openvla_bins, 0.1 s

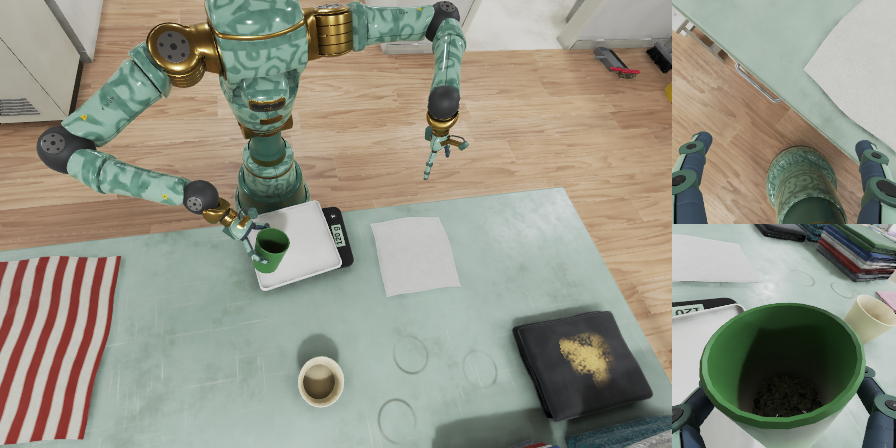R -137 52 699, 73 60 33, -21 65 -73, 58, tips 0 -35 96, 0 34 97. L 254 -148 830, 15 63 76, -67 63 -39, 83, tips 0 50 96, 0 -49 97. Camera 782, 11 -43 -89

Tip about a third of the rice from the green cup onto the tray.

128 126 130 117 120 130 133 128 128 128 128 128 128 128 128 128 128 128 128 255 128 128 128 128 128 128
